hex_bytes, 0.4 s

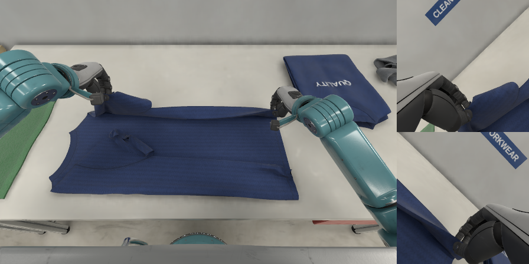R 244 470 383, 0 97 24, 1 -24 97, 2, tips 16 41 122, 20 57 124, 4 58 124. L -252 380 363, 0 99 17, 0 17 -99, 1, tips 16 -42 122, 20 -57 124, 4 -57 124. Base. Head 0 57. Camera 1331, 0 84 54, 100 0 0

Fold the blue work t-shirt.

801760827770815805FE68008008008008008008008008007FDA248ED86B7FE7FFFFF800800800800800800800800800800800800800800
